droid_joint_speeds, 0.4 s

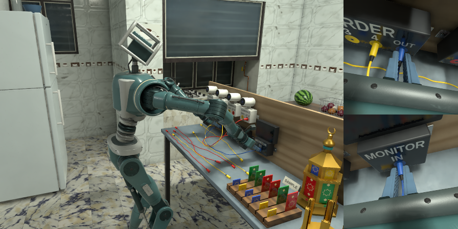R joints 86 51 -123 86 15 -31 -81, 630 -343 77, 79 -4 -61, -6 -100 -1, 11. L joints 86 16 -123 76 27 -46 -77, 655 85 76, 79 -4 -61, -6 -100 0, 11. Torso joints 428. Base. Camera -339 -1305 663, 39 87 -29, 91 -41 0

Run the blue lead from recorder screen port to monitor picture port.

[0.03, 0.02, -0.03, 0.05, 0.04, -0.01, -0.03, 1.00, 0.00, 0.03, 0.00, 0.06, -0.01, -0.01, 0.01, 1.00, 0.000, 0.001, 0.000, 0.001]
